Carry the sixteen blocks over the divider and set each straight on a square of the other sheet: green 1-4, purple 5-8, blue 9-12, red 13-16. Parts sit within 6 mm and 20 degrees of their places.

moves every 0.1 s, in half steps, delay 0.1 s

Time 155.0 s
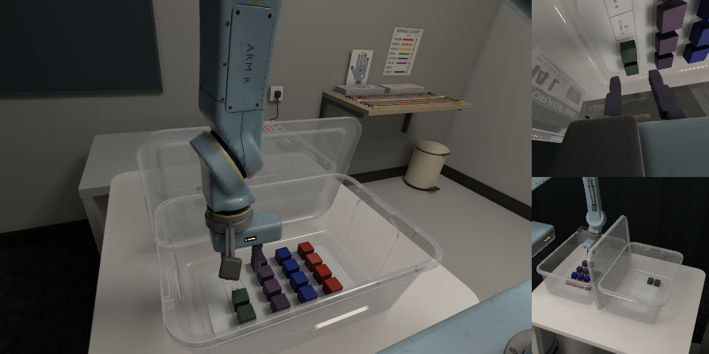C529 R486594331503599490594500533036e498465324

R500520500
R500508500
hold
hold
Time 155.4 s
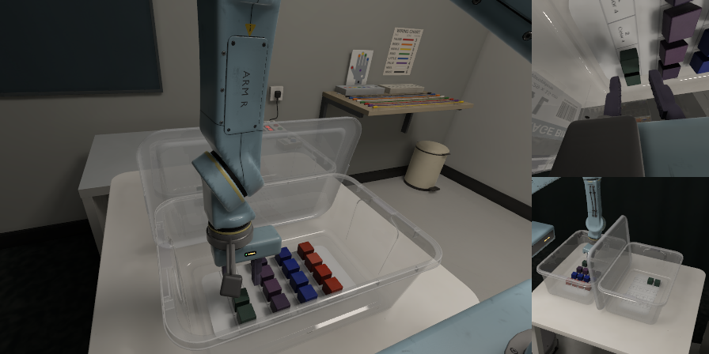C529 R486598331503599490594500533036e497468325

R500500500
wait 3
R500512500
R498524499501502498500
R498534499
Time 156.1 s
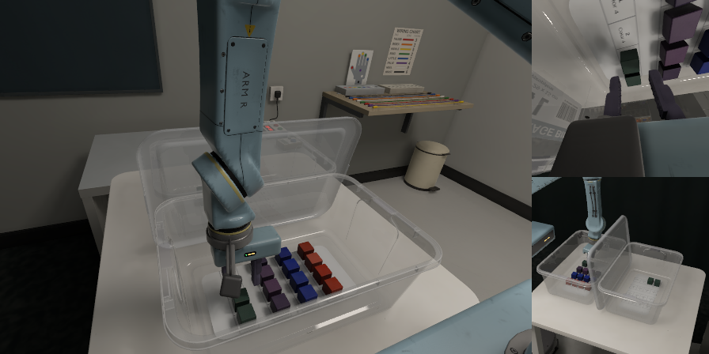C529 R486600330503599490595500533036e496470326

R501536498
R504528502
R504516502
R503508499
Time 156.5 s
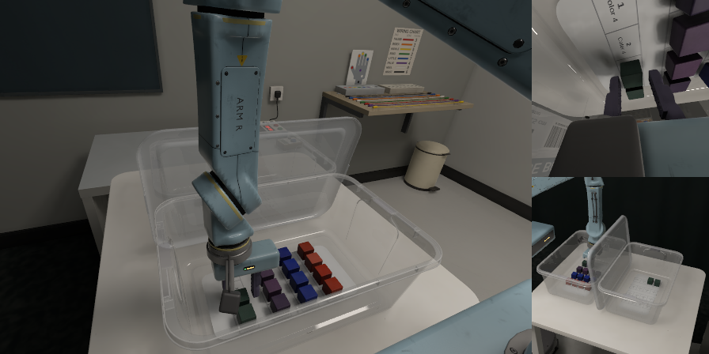C529 R487606331504599490595500532036e494475328

hold
R500500500
hold
R500500500500500500464
hold
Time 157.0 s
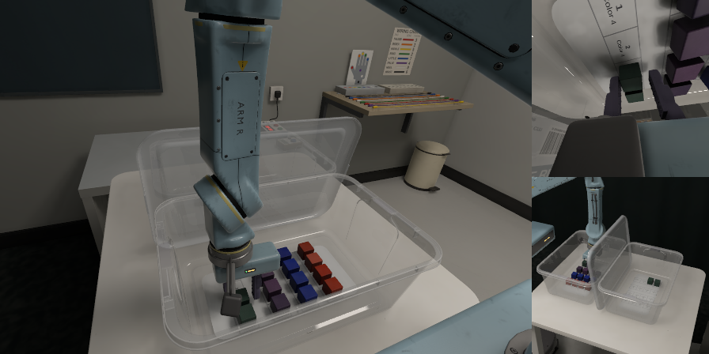C529 R487607330504599490595500532036e494476329

hold
hold
hold
hold
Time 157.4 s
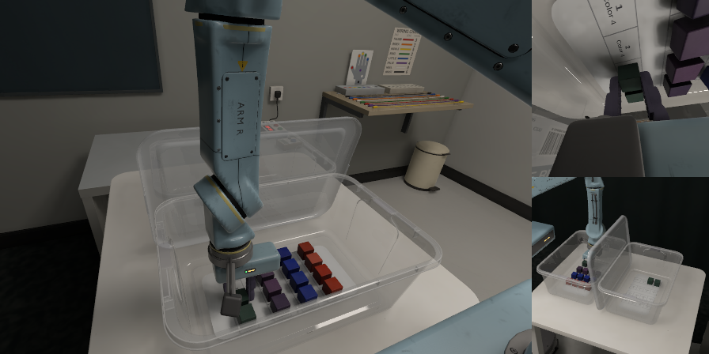C529 R487607330504599490595500532025e494476329

hold
hold
R500488500
R500476500
R500464500
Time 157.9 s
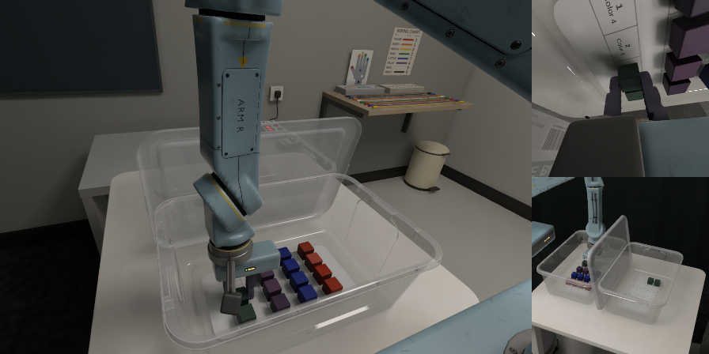C529 R487605330504599490595500532025e495473328

R499452502
R498432504
R497414507
R495400515
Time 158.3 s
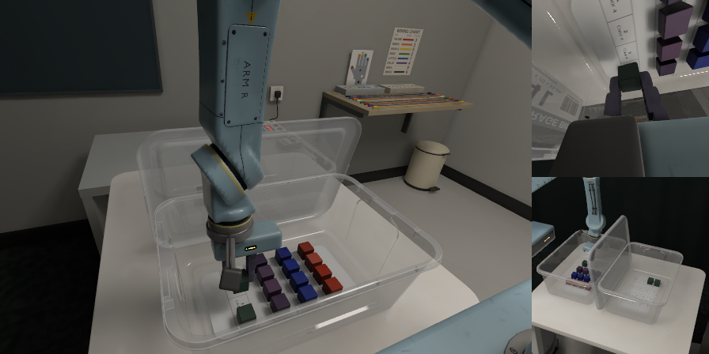C529 R486587332503600491595500532025e499461321

R495398520
R490394524
R490394526
R489400528500498500500e538450458
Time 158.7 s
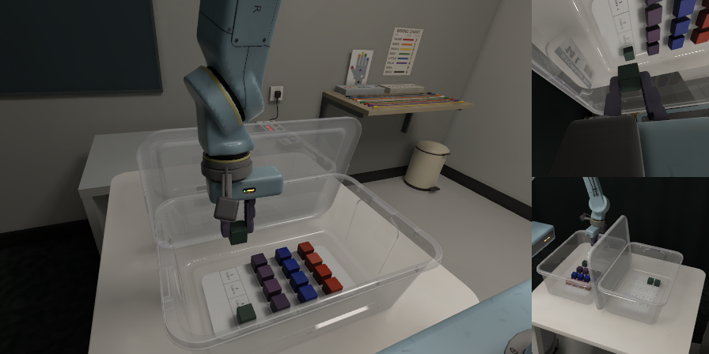C529 R485567336503599491595500532025e508446311

R489398532e538454463
R486398533
R487402536
R484404543500498500500
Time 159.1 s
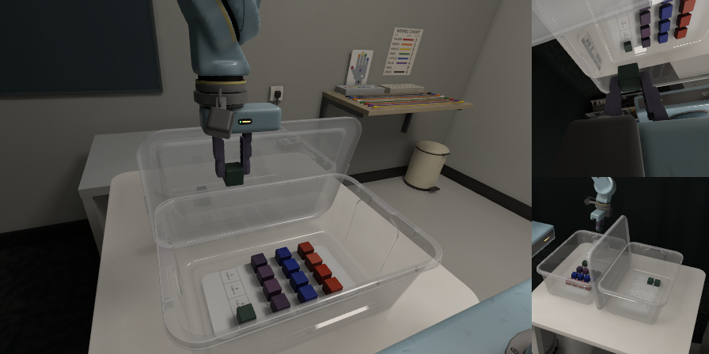C529 R482542344503600491594500533025e517436304

R480410550
R475424566498498499500
R469442578
R465480590500498500500
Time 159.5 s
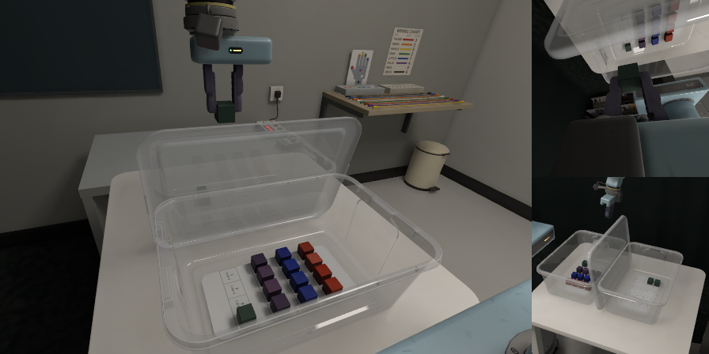C529 R477528357504599490594500534025e519436306

R463514595
R464546592499498502500
R468566580499498502500
R474580567
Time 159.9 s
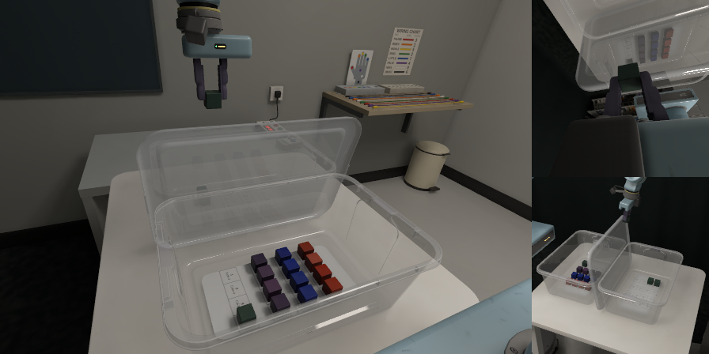C529 R470535376504599490594500535025e511450321

R476590559502498501500
R479596557
R482600551
R483602545
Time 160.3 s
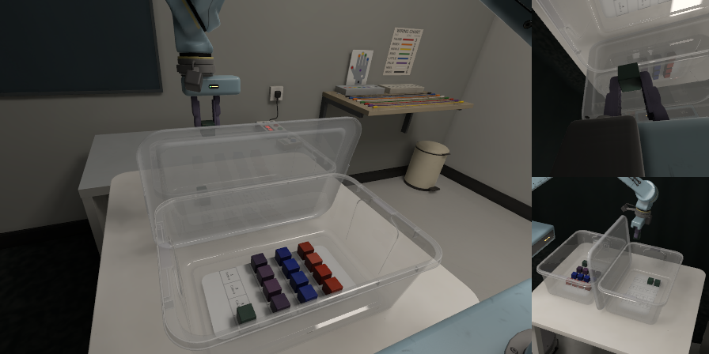C529 R466554388504599490593500536025e504466333

R484604541500498500500
R487604536
R489608532
R490608526
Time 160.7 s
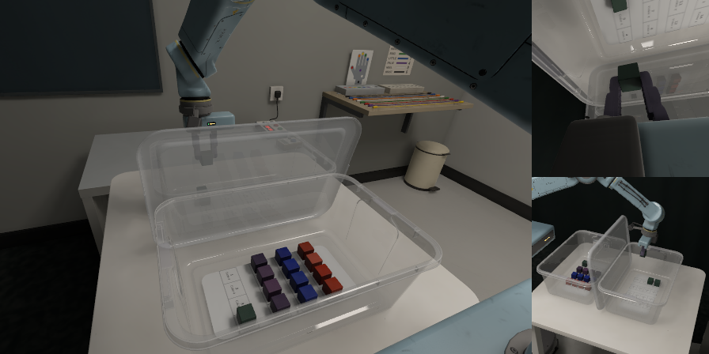C529 R462576396505599490593499537025e500486342

R493600519
R497580510
R500564504
R499538502
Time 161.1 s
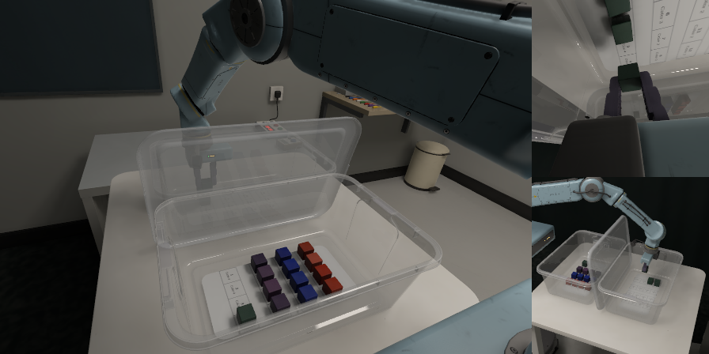C529 R462595398504599490593499537025e499501346

R500522500
R500510500
hold
hold
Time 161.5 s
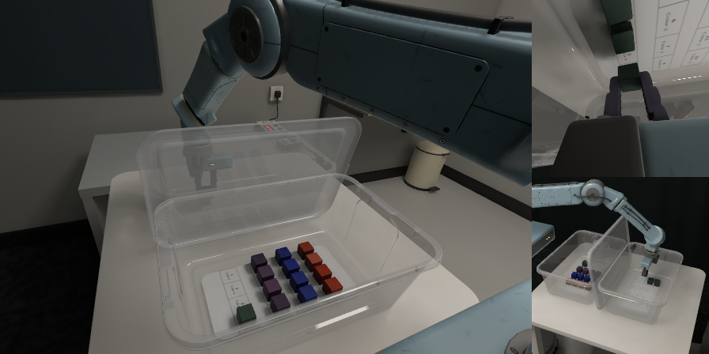C529 R461597399504599490593500537025e499503346

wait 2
R501514498
R501528498499500502500
R501538498
R500540500
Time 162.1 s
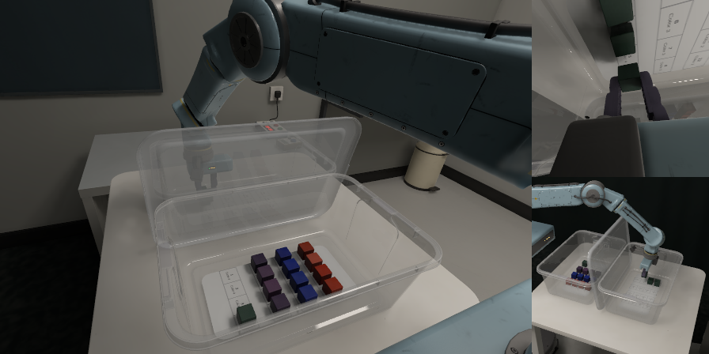C529 R462601398504599490593500537025e499507347

R498530499
R500518500
R500508500502500501500
R500504500502500501511
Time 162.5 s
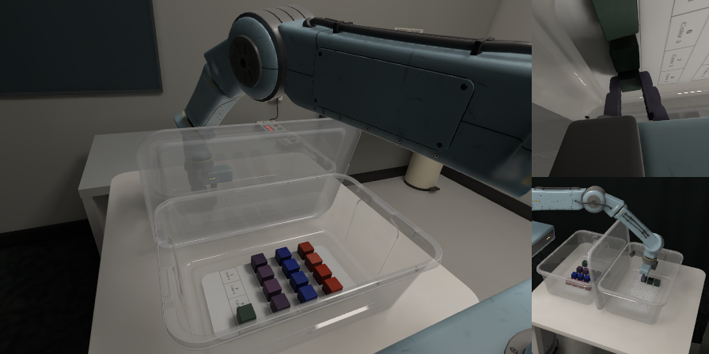C529 R462606398503599490593500537025e498511347

R500500500500500500500
hold
hold
hold
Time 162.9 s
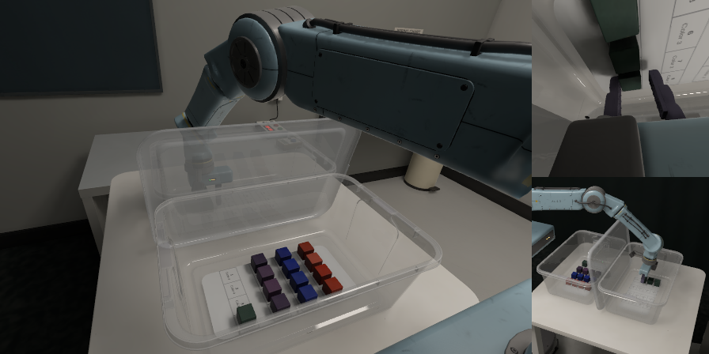C529 R462606398503599490593500537036e498511347

hold
R498488499
R498474499
R496452498
R500434496
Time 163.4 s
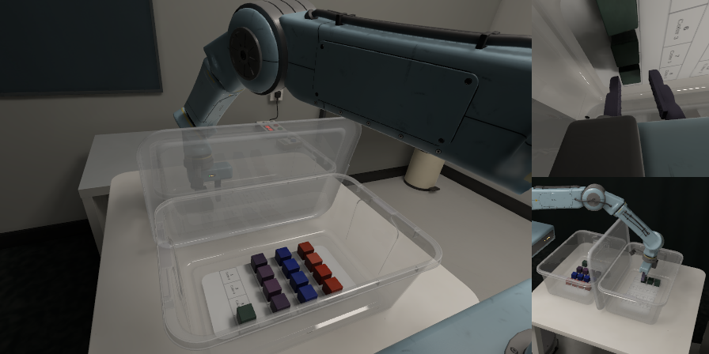C529 R461601398503599490593500537036e498506347

R500408491e497424479
R503396484
R506390478498500499500
R510392474496500498500
